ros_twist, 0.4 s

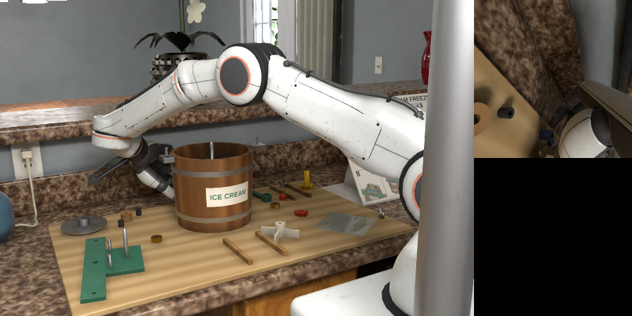R 798 144 38, -16 -62 -77, 97 -25 0, 21, tips 21 37 176, 21 96 179, 9 62 105, -14 57 94, -31 56 84. Base. Camera -346 516 430, 88 -42 -24, -44 -90 -3

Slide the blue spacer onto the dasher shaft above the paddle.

twist: {linear: {x: 0.000, y: 0.000, z: 0.000}, angular: {x: 0.00, y: 0.00, z: 0.00}}
gripper: {position: 0.012}
thumb: {thumb_x: 0.000, thumb_y: 0.013, thumb_z: -0.001}
index: {index_x: 0.001, index_y: -0.017, index_z: -0.002}
middle: {middle_x: 0.000, middle_y: 0.000, middle_z: 0.000}
ring: {ring_x: 0.000, ring_y: 0.000, ring_z: 0.000}
little: {little_x: 0.000, little_y: 0.000, little_z: 0.000}
cmd_vel: {linear: {x: 0.000, y: 0.000}, angular: {z: 0.000}}
